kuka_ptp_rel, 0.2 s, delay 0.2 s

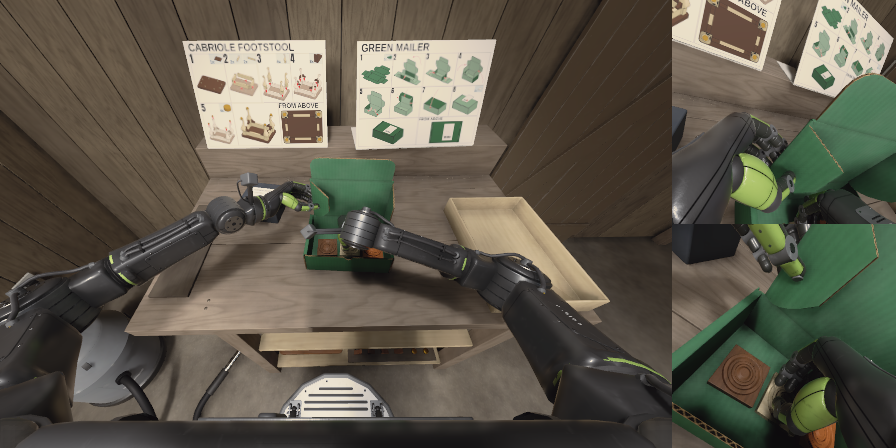R joints 53 22 -71 107 22 -90 70, 481 -26 888, 2 1 -100, 100 3 2, 12, tips 13 36 122, 21 62 124, 4 63 124, -12 66 121, -28 68 109. L joints 50 47 -62 102 66 -21 72, 540 52 994, 2 -90 -42, -100 -2 -1, 14, tips 14 -37 121, 21 -65 124, 4 -67 124, -12 -68 122, -28 -67 110. Torso joints 444. Base. Head 0 49. Camera 100 0 1411, 66 0 -75, 0 -100 0

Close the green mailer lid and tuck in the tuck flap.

R: PTP_REL {A1 0.01, A2 -0.03, A3 0.00, A4 -0.05, A5 0.00, A6 0.01, A7 -0.01}
R: GRIP(20.3)
L: PTP_REL {A1 0.91, A2 2.25, A3 -1.44, A4 0.11, A5 6.10, A6 1.51, A7 -5.06}
L: GRIP(39.6)
L: SET_thumb({thumb_x -0.6, thumb_y -2.4, thumb_z 0.6})
L: SET_index({index_x 0.2, index_y 2.1, index_z 0.7})
L: SET_middle({middle_x 0.0, middle_y 2.3, middle_z 1.0})
L: SET_ring({ring_x 0.1, ring_y 1.8, ring_z 0.2})
SET_base({forward -0.1, left 0.0, turn_left 0.04})
